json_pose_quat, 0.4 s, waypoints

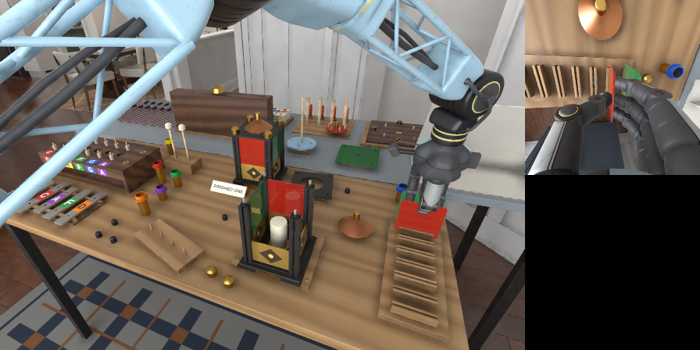R 711 -573 114, 11 -2 -99, 98 -16 11, 0, tips 0 -11 175, 30 9 178, 0 9 177, -30 9 177. Base. Camera 99 -362 541, 81 25 -53, 27 -96 -4
{"arm": {"position": [0.711, -0.573, 0.114], "rotation": [0.043, 0.762, 0.646, 0.035], "gripper": 0.000, "thumb": [0.000, -0.011, 0.175], "index": [0.030, 0.009, 0.178], "middle": [0.000, 0.009, 0.177], "ring": [-0.030, 0.009, 0.177]}, "base": [0.000, 0.000, 0.000]}

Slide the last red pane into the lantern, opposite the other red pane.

{"arm": {"position": [0.707, -0.567, 0.156], "thumb": [0.000, 0.016, 0.160], "index": [0.030, -0.005, 0.171], "middle": [0.000, -0.005, 0.171], "ring": [-0.030, -0.004, 0.171]}}
